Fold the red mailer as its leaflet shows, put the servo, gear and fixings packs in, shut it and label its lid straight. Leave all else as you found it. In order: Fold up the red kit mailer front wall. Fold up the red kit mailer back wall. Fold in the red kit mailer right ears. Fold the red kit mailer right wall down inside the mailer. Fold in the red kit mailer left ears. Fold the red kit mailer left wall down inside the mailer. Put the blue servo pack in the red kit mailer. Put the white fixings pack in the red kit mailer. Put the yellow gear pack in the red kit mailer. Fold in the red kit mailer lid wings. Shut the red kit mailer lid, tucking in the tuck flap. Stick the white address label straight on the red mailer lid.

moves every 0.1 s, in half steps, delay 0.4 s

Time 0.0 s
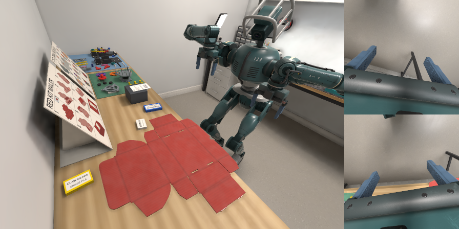C536 R551586484500600500562500421110e532544555 L615603410499600500562500421110e689562400

hold
B501501500
B504504499
B509509498
B514513496
B518517495
B521521494
B525525494
B528528493
B531530492
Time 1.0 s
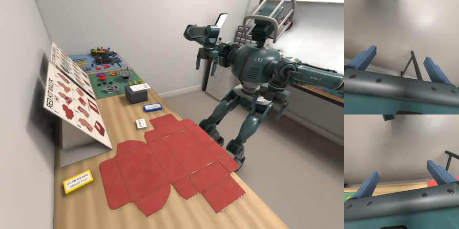C536 R550586480500600500561500421110e532544551 L614603405499600500561500421110e687562395

B534532491
B536535491
B537537490
B538537490
B539538490
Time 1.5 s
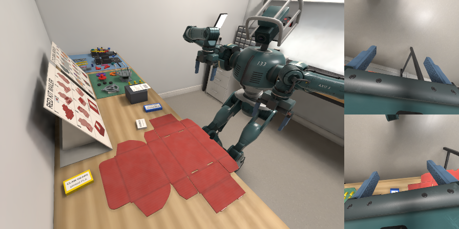C536 R547586463500600500559500419110e530544534 L608603386499600500559500419110e682562375

B539538490
B538537490
B537535490
B536534491
B534533492
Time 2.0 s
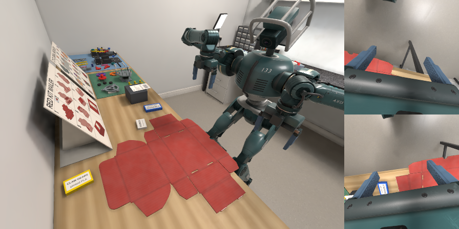C536 R541586441500600500556500417110e526544510 L600603363499600500557500418110e672562345

B532531492
B528528492
B525525493
B522521494
B517517496
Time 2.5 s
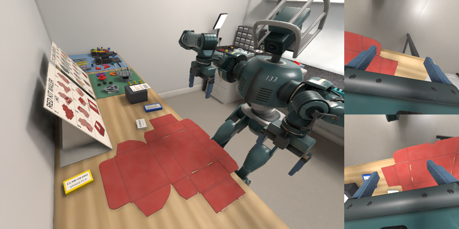C536 R533586415500600500553500415110e522544487 L589603334499600500553500415110e662562317

B513513497
B509509498
B505505499
hold
hold
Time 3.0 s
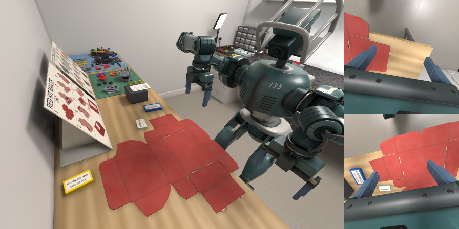C536 R528586399500600500551500414110e518544472 L582603317500600500551500414110e654562299

hold
hold
hold
hold
L496500500501500502500
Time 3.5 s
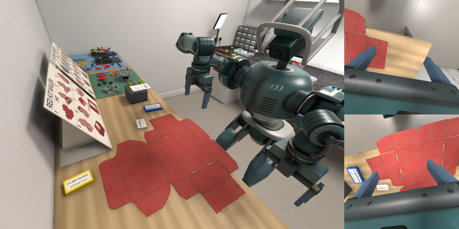C536 R527586397500600500551500414110e518544469 L581603314499600500551500414110e653562295

L489502501500502504500
L482504500497504508500
L476506500497506512500
L469506499499506516500
L462506500498508519500
L453506500496510524500
L448504503495512527500e500498500
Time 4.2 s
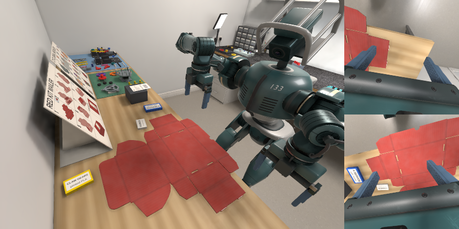C536 R527586396500600500551500414110e518544469 L579603314496600499550501413110e652562295

L444500503494514529500e500498500
L437496503493518532500e497502499
L433492508493520537500e497506499
L430488511492522539500e497506499
L429482514489524541500e497506499
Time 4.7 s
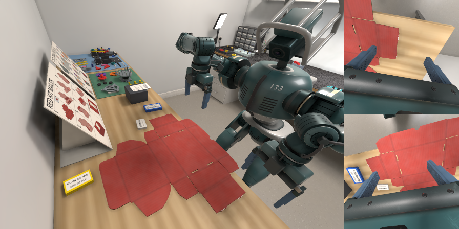C536 R527586396500600500551500414110e518544469 L568605315477597498541507409110e652563295

L429474518488526544500e497504499
L431468526487530546500
L432462535486534549500
L438454543485536552500e499508498
L447446552483538552500e497506499
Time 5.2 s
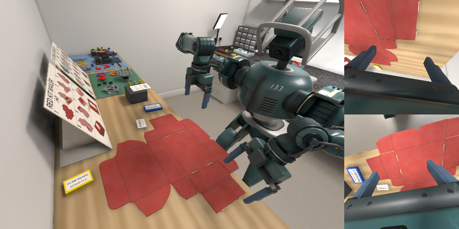C536 R527586396500600500551500414110e518544469 L549602317446584498520511402110e650564295

L457440563482540555500e499506498
L469440570482542555500e496512497
L483436577479544559500e493512499
L497428586473548564500e493508499
L513424596463550566500
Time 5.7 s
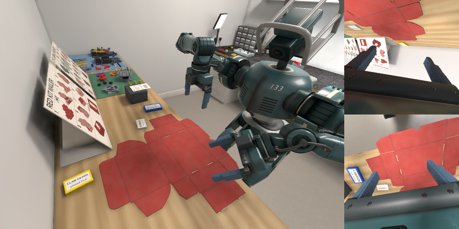C536 R527586396500600500551500414110e518544469 L533593326418556509489500401110e649565294

L529426603453552569500
L547436608449554569500e487494500
L562452610446556568500e482498500
L572474605446554563500e480500501
L583494600445556562500e481492502
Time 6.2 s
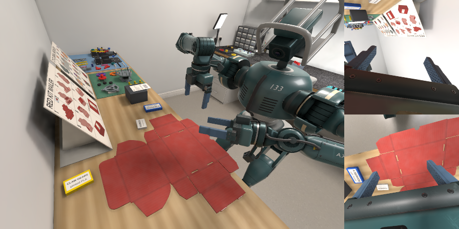C536 R527586396500600500551500414110e518544469 L528575347409513539459464416110e647568294

L589514588444556555500e481490502
L593534578443556552500e481492502
L589554557443554547500e483494501
L583568538442554545500e481494502
L576578519440554542500e481492502
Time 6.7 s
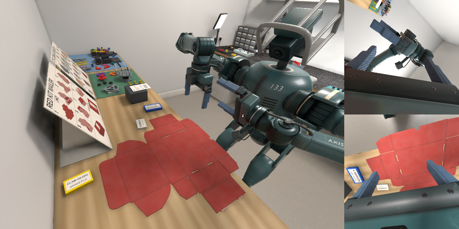C536 R527586396500600500551500414110e518544469 L547563378444494583473407475110e642566294

L565582502440550537500e480490505
L552584484441546535500e483486506
L541582469443544529500e482490504
L530576457441540526500e482492504
L517568448443536525500e484492503
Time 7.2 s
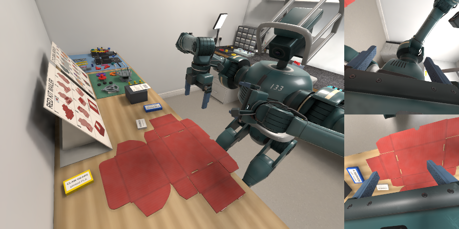C536 R527586396500600500551500414110e518544469 L570578392488529595520407531110e638564295

L508560438447532523500e485494505
L500548436450528520500e487492504
L495540434450524517500e487492504
L490528436454520515500e487494504
L487520440457518516500e490496503
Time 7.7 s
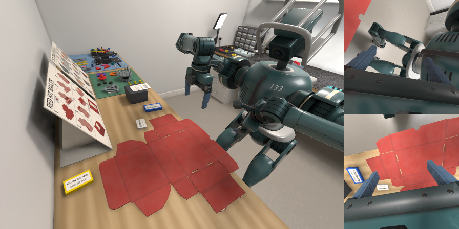C536 R527586396500600500551500414110e518544469 L580598384506571570558440556110e633562296

L484514443460516514500e487492506
L485508450466512512500e491492504
L485502454469508510500e493494503
L488500461475506508500e493496503
L489498468478506506500e494500501
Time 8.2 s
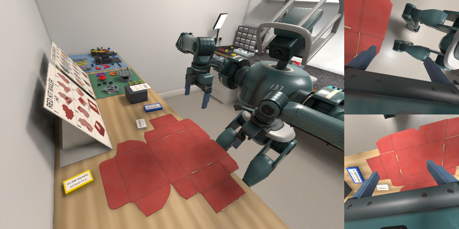C536 R527586396500600500551500414110e518544469 L578609365502596527580482557110e631561297

L491498476483504506500
L492498484488502503500
L496498491
L498500496498500501500
hold
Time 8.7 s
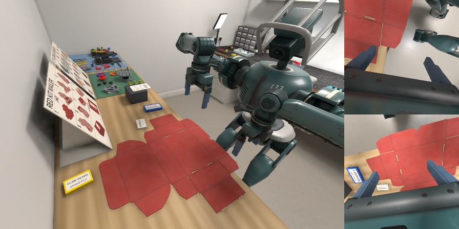C536 R527586396500600500551500414110e518544469 L575610354494600501585504552110e629559298

hold
R500504496502512499500 L492506515500500500460
R497510490502528499500 L481512534500500500460
R494518483501544497500 L465522557500500500460
R493522477503558496500 L456528574500500500460
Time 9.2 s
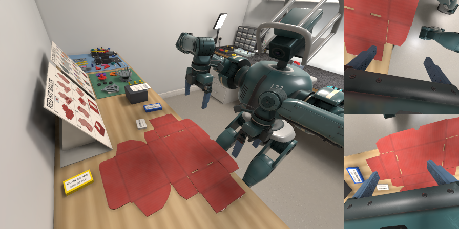C536 R527586396500600500551500414110e518544469 L573610351492600496585509551110e628559298

R494524474505564496500 L451530583500502500463
R495522476505564497500e506494475 L454530580
R495522476505564497500e507492477 L462524565
R495522476505564497500e506494475 L474516543
R494524474505564497500 L486508522
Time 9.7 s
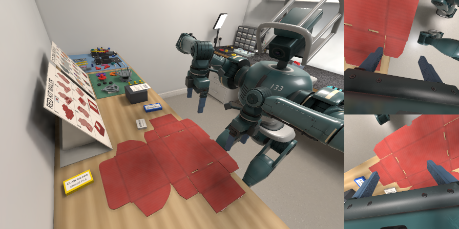C536 R526589393502600501522501402110e518544466 L567614362493600495585509551078e614558303

R495524476506564499500
R495524476506564499500
R492522475506564499500
R492522475509564500500
R495524476509564500500
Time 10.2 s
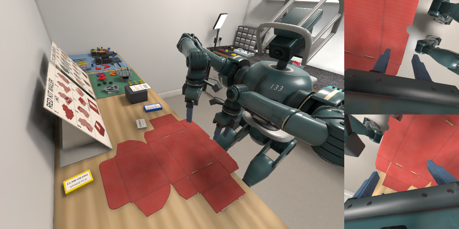C536 R525595386507600504463507407110e519543458 L558619377493600495586509551050e598559313

R495524476509562500500e510498471
R495524476509564500500
R494522474510562502500
R495522476512562501500
R493522477512564501500
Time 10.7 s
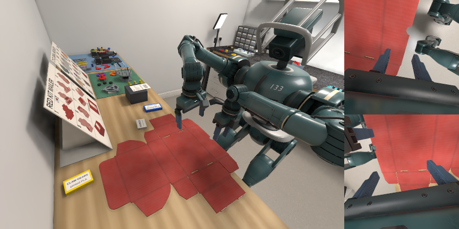C536 R523602380511599507417513446110e520544450 L558619377492600495586509550050e598559313

R493524477512564501500
R494524474512562503500
R494522474512562503500
R495522476512562503500e514508464
R495524476515562504500e518510463
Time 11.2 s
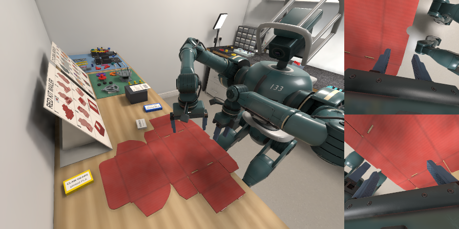C536 R522607374515598509401515497110e523545441 L558619377492600495586509550050e598559313

R494524474515562504500
R495522476515560504500
R496518482512550503500
R498512486508532503500
R497506493503516501500
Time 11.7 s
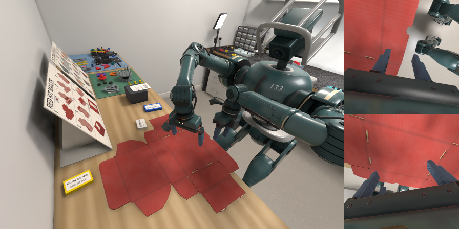C536 R520615366520597512420509560110e527549431 L558619377492600495586509550050e598559313

R499502498
hold
hold
R492518506 L499502503496500506500
R485540514 L497506504493500512500
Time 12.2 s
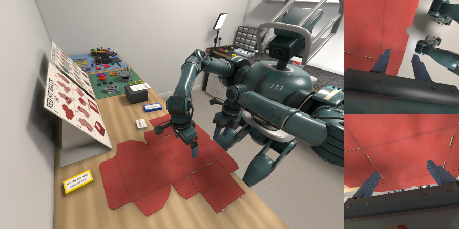C536 R519619362523596513449500586110e529553425 L558619377492600495586509550050e598559313

R482560518 L495512507486500522500
R483566515 L494516510482500531500
R490552511 L494518512480500536500e477476531
R495530504 L494516512481500534500
R498522501 L494512510484500527500
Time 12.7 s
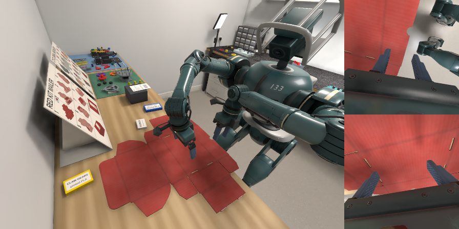C536 R517623363523597513449500586110e528555426 L558620377488599493585514550050e597559314

L494510505490500516500
L496506500495500507500
R498520501500500500500
L499502498500500500500
hold
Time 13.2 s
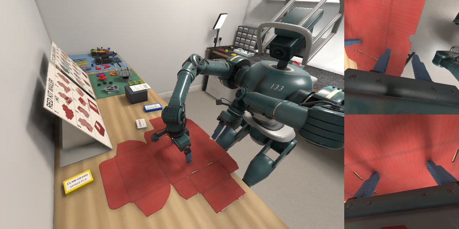C536 R515632365522597513449500586110e526559426 L557624380460589477576546545050e591554322

L497500499
L497502499
R496522502 L495512498
L490524494
R496524500 L479532488
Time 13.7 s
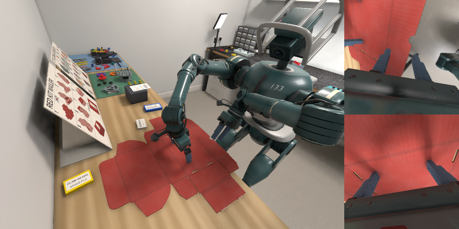C536 R515632365522597513449500586110e526559426 L556625380457587474575550544050e590554323

L472532482
L473498484501500497500
L475462485504500494500
L466446481507500492500
L457448474505500493500
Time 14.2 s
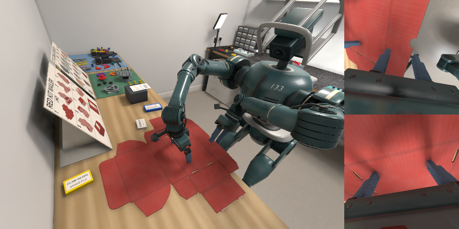C536 R515632365522597513449500586110e526559426 L553630379457587474575550544050e589557323

L447456468
R506524504 L441466464495498507500
L437482461489498519500
L437498461484500527500e498494505
L443520463482500531500
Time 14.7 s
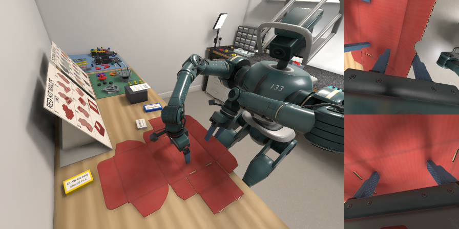C536 R514632365521597512449500586110e526559426 L546621375463590478578543545051e594555319

L452534470481500529500
L465536479485500525500
L478534486491500518500
L478534486
L481532487497498504500
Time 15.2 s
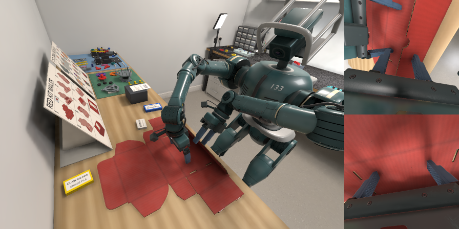C536 R514632365521597512449500586110e526559426 L532619366447579468568562540050e594554319

hold
hold
hold
hold
hold
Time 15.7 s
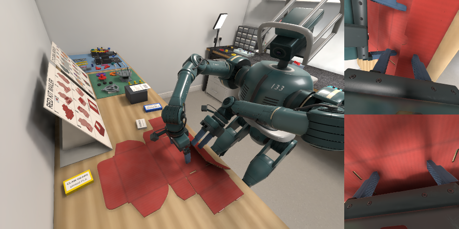C536 R514632365520597512449500586110e526559426 L530621365440572464562570536049e592556320

hold
hold
hold
L484524490
hold
